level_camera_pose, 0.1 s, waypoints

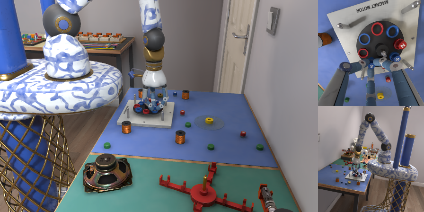R -12 417 862, 1 100 1, 77 -2 64, 12, tips 0 -12 146, 13 7 146, -13 7 146. Base. Camera 471, 1 44 90, 100 -1 0
R497604465501600501577498564012t500500500i500500500m500500500 B500500500

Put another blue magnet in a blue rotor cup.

R497605465501600501577498564000t500510495i487492493m513492493 B500499500
